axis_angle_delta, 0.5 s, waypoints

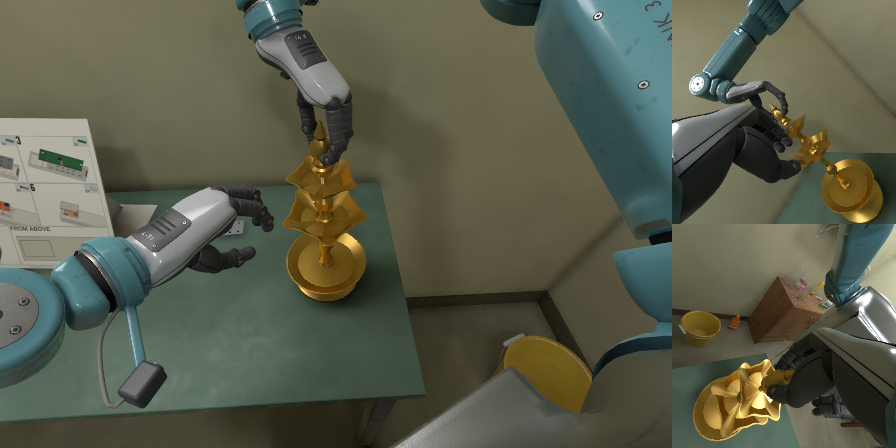R 469 -190 318, 0 -1 -100, -98 -22 0, 22, tips 15 26 124, 21 63 126, 4 64 126. L 402 -61 269, 28 -52 -81, -38 71 -59, 24, tips 15 -28 124, 21 -66 125, 4 -66 125. Base. Head -28 49. Camera 141 -36 571, 58 -31 -75, -46 -89 0

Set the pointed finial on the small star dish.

right position: 0.0 0.0 -0.9; gripper: 0.8; thumb: 0.1 1.7 -0.5; index: -0.1 -1.0 -0.3; middle: 0.1 -0.8 -0.3
left position: 0.0 0.0 0.0; gripper: 2.4; thumb: 0.0 0.0 0.0; index: 0.0 0.0 -0.1; middle: 0.0 0.0 0.0
base: 0.0 0.0 0.0
